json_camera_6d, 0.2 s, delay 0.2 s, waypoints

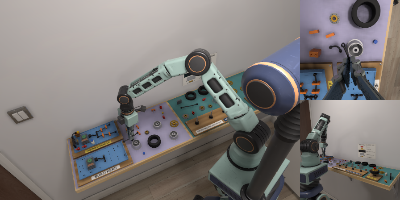R -102 189 1145, 3 75 66, 61 51 -61, 4. Base. Camera 1005, -11 -71 -70
{"arm": {"position": [-0.102, 0.189, 1.145], "rotation": [0.795, -0.417, 0.440, 0.606, 0.507, -0.613], "gripper": 0.004}, "base": [0.000, 0.000, 0.000]}

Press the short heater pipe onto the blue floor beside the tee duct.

{"arm": {"position": [-0.102, 0.191, 1.144], "rotation": [0.796, -0.419, 0.437, 0.604, 0.509, -0.613], "gripper": 0.000}, "base": [0.017, 0.048, -0.002]}
